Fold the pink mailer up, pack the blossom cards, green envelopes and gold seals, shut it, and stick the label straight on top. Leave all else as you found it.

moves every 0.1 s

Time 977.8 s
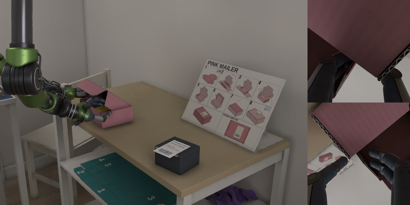C520 R448644627567511573442447562040t500471645i512527646m488528647e403581526 L429646678593510535465552578000t500508644i512497645m488489647e311584657

R501494477501497496500
R513491475498494495500
R515486474495490494500 Lt500483492i500518489
R512485477491488495500
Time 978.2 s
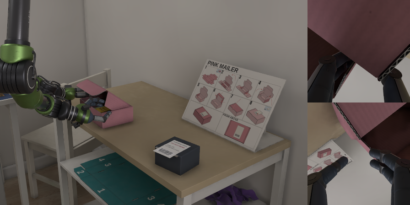C520 R450641619563509577435451558040t500471645i512528646m488528647e397577517 L429646678593510535465552578000t500508644i512497645m488489647e311584657

R509486483488488497500
R508487489486488498500
R508488491486488499500
R507490493487490500500
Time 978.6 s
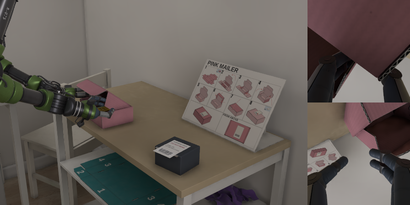C520 R453637613551520584425463555040t500471645i512528646m488528647e371571518 L429646678593510535465552578000t500508644i512497645m488489647e311584657

R505490495489492500500
R504490498490493501500
R505491498490493501500
R505490499490493501500
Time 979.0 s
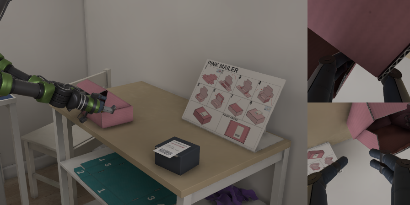C520 R455634612543532585420469552040t500471645i512528646m488528647e357570527 L429646678593510535465552578000t500508644i512497645m488489647e311584657

R506490499490493501500
R505488500489492501500
R504484502487490501500
R501480505485487501500
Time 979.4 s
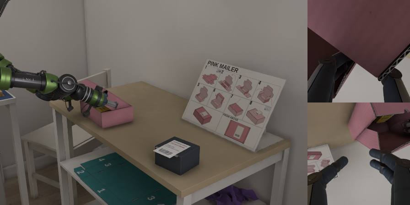C520 R457629611535544583416475548040t500471645i512528646m488528647e353570534 L429646678593510535465552578000t500508644i512497645m488489647e311584657

R500477507483486502500
R500473510480483501500
R500467512476479499500 Lt500484493i500519488m500530483
R498466517473476498500
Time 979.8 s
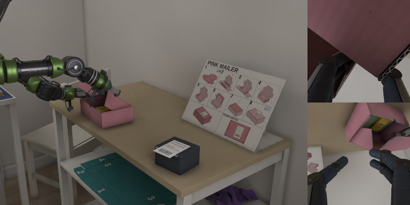C520 R456620614519563575408485535040t500471645i512528646m488528647e356572535 L429646678593510535465552578000t500508644i512497645m488489647e311584657

R495470523473473497500
R491480529474472497500
R488490533476470497500
R485497536477469498500
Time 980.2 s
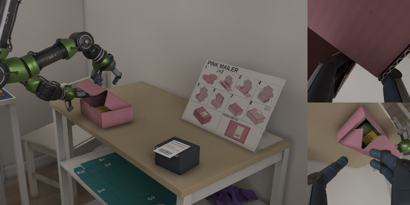C520 R453612623500584554400497505040t500471645i512528646m488528647e374580536 L429646678593510535465552578000t500508644i512497645m488489647e311584657

R483500536477469499500
R483500536478469500500
R483500536478471501500
R483501536477472501500
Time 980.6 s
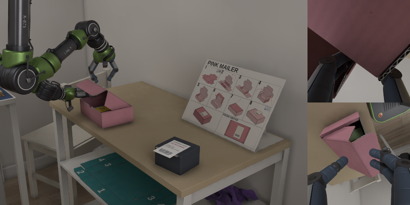C520 R447613635485596525406494468040t500471645i512528646m488528647e392587549 L429646678593510535465552578000t500508644i512497645m488489647e311584657

R483504535477473501500
R484509533480478500500
R485515530485484500500
R487519525490491499500
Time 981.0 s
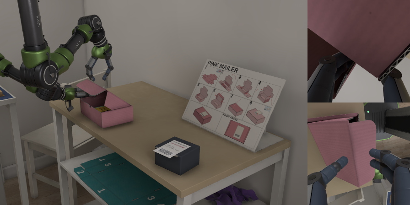C520 R440616647483598495418483445040t500471645i512528646m488528647e403588566 L429646678593510535465552578000t500508644i512497645m488489647e311584657

R490519517495496498500
R495520510498499498500
R499520505
R501516502
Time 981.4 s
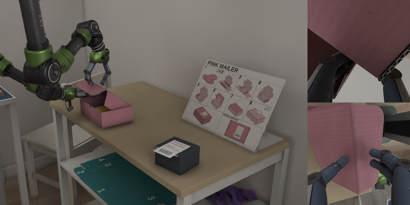C520 R438623652485598489420481443040t500471645i512528646m488528647e404588570 L429646678593510535465552578000t500508644i512497645m488489647e311584657

hold
hold
hold
Lt500486494i500518489m500525487
Lt500493497i500508495m500513494
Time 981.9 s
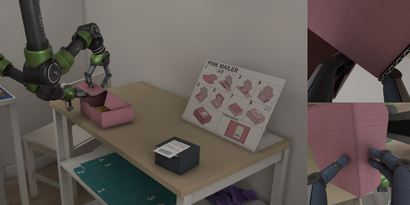C520 R438625652485598489420482443040t500471645i512528646m488528647e404588569 L429646678593510535465552578000t500508644i512497645m488489647e311584657

Lt500501500i500499500m500500501
Lt500502500i500498500m500499500
Lt500503500i500497500m500498499
Lt500504500i500497500m500498499
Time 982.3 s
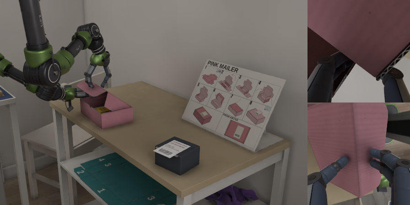C520 R438625652485598489420482443040t500471645i512528646m488528647e404588569 L429646678593510535465553578004t500510644i512494645m488485647e311584657

Lt500511501i500488501m500492499
Lt500514501i500487501m500490499
Lt500515501i500489501m500495500
Lt500513501i500493501
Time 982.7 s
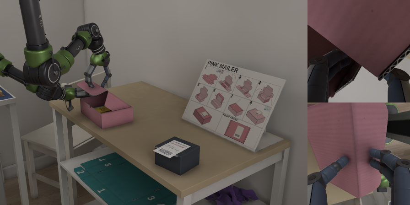C520 R438625652485598489420482443040t500471645i512528646m488528647e404588569 L429645678593510535465553578023t500520644i512482646m488478646e311584657

Lt500511501
L490502494t500510502
L478500487t500510502
L467498480t500508502
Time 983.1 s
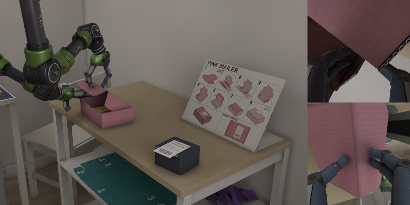C520 R438625652485598489420481443040t500471645i512528646m488528647e404588569 L425645675593510535465553577032t500529646i512479647m488479647e309583659

L463496478t500504501
L465493491500500499500t500500501
L469491512501501497500t500494500
L476490524502502498500t500492499
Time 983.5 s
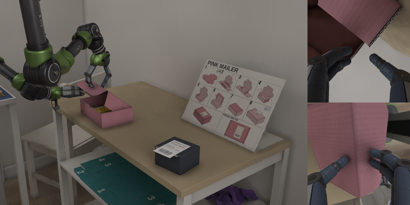C520 R438625652485598489420482443040t500471645i512528646m488528647e404588569 L413642675594509534467553578032t500528646i512479647m488479647e302580667

L482490525503504501500t500493499
L487490520503506504500
L489490519503507505500
L490491518503508505500
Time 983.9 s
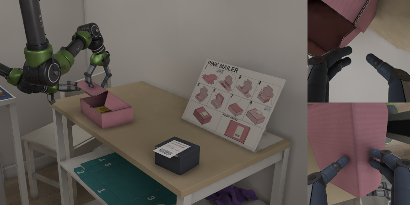C520 R438625652485598489420482443040t500471645i512528646m488528647e404588569 L408639682595512528470549582027t500523646i512479647m488479647e290575655

L492492518503508506500
R500500499 L499494516502508508500
L507496515502508509500
L513495515502508509500
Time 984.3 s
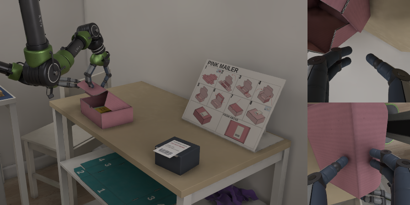C520 R438625652485598489420482443040t500471645i512528646m488528647e404588569 L408638688596521518474544586026t500522646i512479647m488479647e292573632

L515495515502508509500
L515495516502508509500
L516495516503508509500
Rt500500501 L521494516503509511500
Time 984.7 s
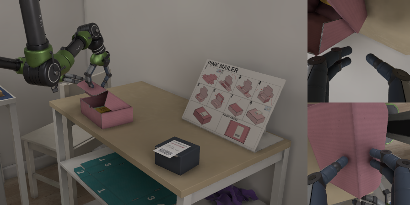C520 R438625652485598489420482443040t500471645i512528646m488528647e404588569 L414636694594531510477539589026t500522646i512479647m488479647e301576625

L526493516503511512500
L530493516503513513500
L532493517504515514500
L541492522505519518500
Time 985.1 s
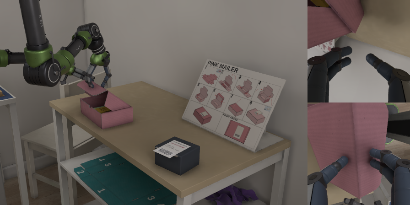C520 R438625652485598489420482443040t500471646i512528646m488528647e404588569 L424634701589546497486532594026t500522646i512479647m488479647e312582630

L552491528506523520500
Rt500500499 L560492530506528521500
L562495526506531520500
L560503508506533519500
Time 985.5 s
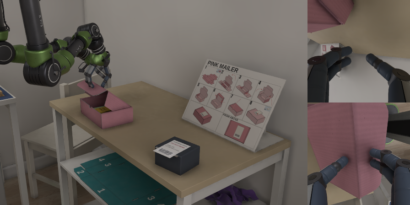C520 R438625652485598489420482443040t500471645i512528646m488529647e404588569 L445633710569567474512525596026t500522646i512479647m488479647e335588650

L556513487506532518500
Rm500499500 L550522468506531519500
L544527457506529520500
L536532453506525519500
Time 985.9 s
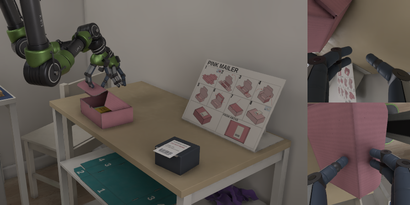C520 R438625652485598489420482443040t500471645i512528646m488528647e404588569 L463641699537583458542526587026t500522646i512479647m488479647e357585664

L527537453506520515500
L515537461504512509500
L504532470
L495520481501501501500
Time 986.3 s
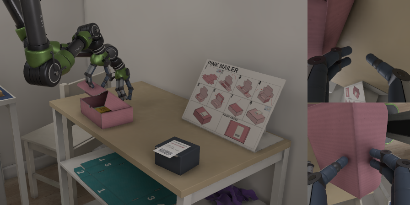C520 R439625652485598489420482443040t500471645i512528646m488528647e404588569 L468654686521588457551528582026t500522646i512479647m488479647e369582665

L490509487
L492501493
L495499497
hold
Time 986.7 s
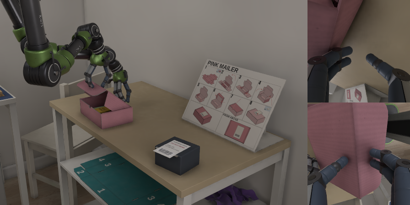C520 R438625652485598489420482443040t500471645i512528646m488528647e404588569 L466655684521588457551527582026t500522646i512480647m488479647e366583663

hold
R498501499503500496500 Li500498500
R495503499506501491500
R493506498509501486500
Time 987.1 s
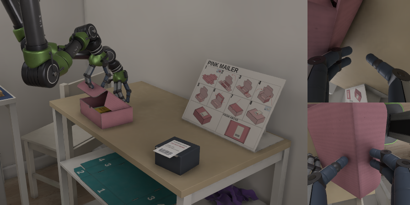C520 R438626652491599494418489443040t500471645i512528646m488528647e403588566 L466655684521588457551527582026t500522646i512480646m488479647e366583663

R491508497511502484500
R491509497512502482500
R491509497512502482500
R493510498512502481500 Li500497501
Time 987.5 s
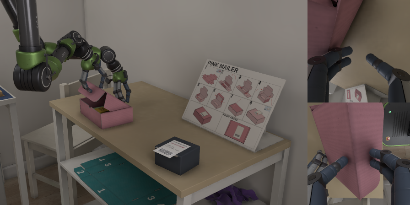C520 R436629651513599508418515445040t500471645i512528646m488528647e400588554 L466655684521588457551527582026t500522646i512480646m488479647e366583663

R494511498512501481500
R495513497513500481500
R496513497512500481500
R496513497512500481500
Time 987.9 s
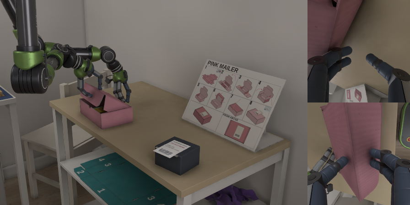C520 R435633651535591522424541450040t500471645i512528646m488528646e401586544 L466655684521588457551527582026t500522646i512479647m488479647e366583663

R497513498512500481500
R497514499512499481500 Li500497500
R498514499512499482500
R497515498508500488500
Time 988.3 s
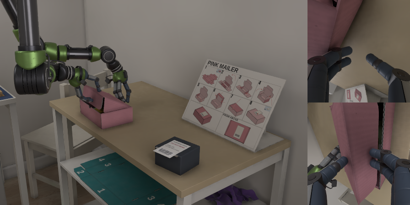C520 R434637651553577535435563457040t500471645i512528646m488528646e404586541 L466655684521588457551527582026t500522646i512480646m488479647e366583663

R496515497503500496500
R496511497497500505500
R497506498492500512500 Li500496501
R498502498489500517500t500501501
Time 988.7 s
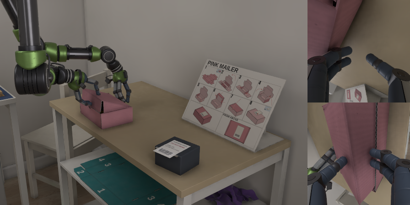C520 R433641650548582531431557455041t500470645i512528646m488528647e404586541 L466655684521588457551527582026t500522646i512479647m488479647e366583663

R497500499488500519500t500502500i500499500m500498500
R497500498488500519500t500501500m500500499
R497502499488500519500m500501500
R496507498489500517500t500502500m500501500
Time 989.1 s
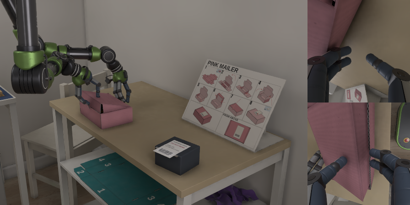C520 R432641649527595518421532448041t500469645i512528646m488528646e401586543 L466655684521588457551527582027t500522646i512478647m488479647e366583663

R496511498491500514500
R495516497t500503500
R496519497498500504500 Li500499500
R497517498 Li500501500
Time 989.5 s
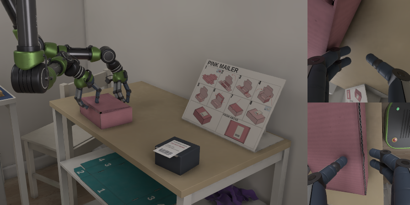C520 R430647648518598512418521446041t500470646i512528646m488528647e400587546 L466655684521588457551527582028t500522646i512477647m488479647e366583663

R498512499t500504499
hold
R499503499 Li500501500
Rt500503500
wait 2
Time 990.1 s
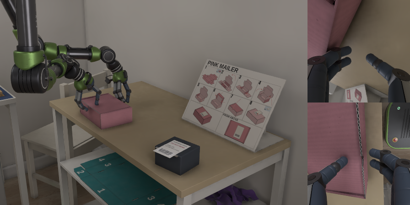C520 R430649648518598512418522447040t500470645i512528646m488528647e400587546 L466655684521588457551527582027t500522646i512478647m488479647e366583663

R497493498t500505500i500495500m500495500 L501490501501501499500t500495500i500506500m500505500
R497482495500501501500 L502481503502502497500
R501471487503507505500t500505500m500495500 L503470506502502495500t500495500i500506500m500505500
R509466475507514510500t500501500i500499500m500499500 L502464507503503494500t500495500i500506500m500506500
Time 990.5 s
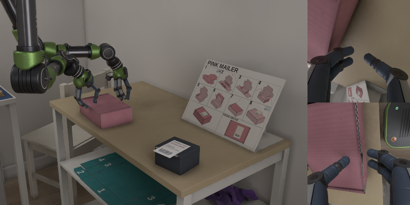C520 R430644647516598513417521449031t500475645i512523646m488524646e400587544 L467650685523588459553524581018t500518646i512483647m488483647e365584663

R518465460508524515500t500506498i500496499m500495499 L501460507503503494500t500495500i500506500m500505500
R525467448507532518500t500502500i500498500m500498500 L497461506503503494500t500495500i500506500m500506500
R530478439503539521500t500506499i500496499m500496499 L488465505503503494500t500497499i500503499m500503499
R531490434499543523500t500499501i500500501m500500501 L478470505503504494500t500491496i500508497m500507497
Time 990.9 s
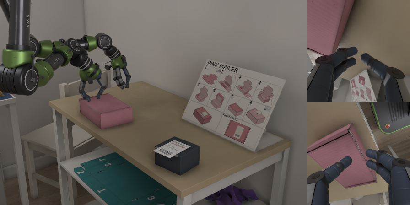C520 R438633630501598518402504483025t500479645i512521646m488521646e392584535 L466636688528588461557517580006t500513645i512490647m488489647e360585662

R531500432496546526500t500503499i500497499m500496499 L468478503503504494500t500497499i500503499m500502499
R530505431496548528500t500498501i500501501m500501501 L463484502503503493500t500494498i500506498m500505499
R529506433499548528500 L462489500503503493500t500492497i500507497m500507498
R527506435502547526500 L463491500503503494500t500503502i500497501m500498501
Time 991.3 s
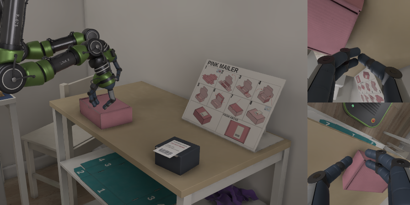C520 R449633606478595522413471539024t500479645i512520646m488520647e381584544 L454629689534587464562508578000t500506643i512496645m488494645e347588657

R526505437505546522500m500501500 L468493499503503495500m500496502
R525505437508545519500 L475494499502502496500m500496502
R524506436511545514500 L482496499501502498500
R523507434514546509500 L489498499501501499500
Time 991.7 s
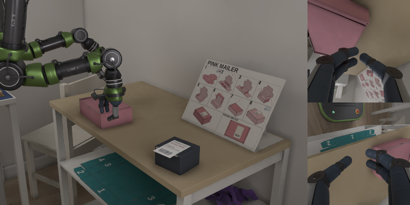C520 R458635584473585546457447573025t500478645i512521647m488521647e380586559 L444627688537586465564503576002t500510645i512491646m488491647e338588652

R523508432515548504500
R522508430515549498500
R522508429514548493500
R522508429513546489500
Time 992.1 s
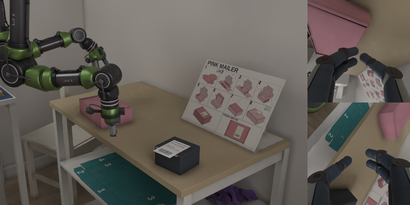C520 R468637561508572569502431573025t500478645i512521647m488521647e384586569 L443627688538586466565502576003t500511645i512491646m488491647e337588651

R524508430512543487500 L499499500
R530511434511537487500
R537515440512530488500
R547522449515522491500
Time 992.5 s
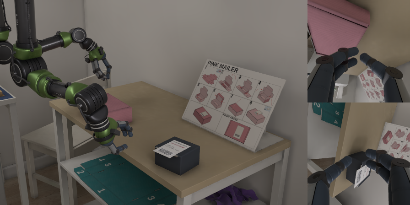C520 R480640537550557565521419554025t500478645i512521647m488521647e393587569 L443627689538586466565502576003t500511645i512491646m488491647e337588651

R552526458518516495500
R548524468518510498500
R538518477516505500500
R522509487510503501500
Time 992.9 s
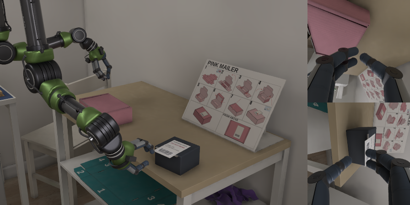C520 R498649525562539568524408531025t500478645i512521647m488521647e410587553 L444627688537586466565502576003t500511645i512491646m488491647e337588651

R508503495504501501500
hold
hold
hold
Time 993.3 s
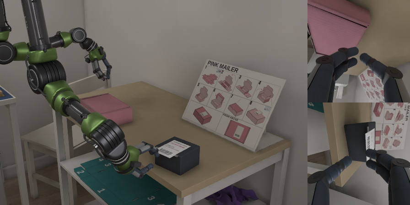C520 R500650524562537569525407527025t500478645i512521647m488521647e413587550 L443627688537586466565502576003t500511645i512491646m488491647e337588651

R505499507
R511499514500501500500
R515498519
R516498520
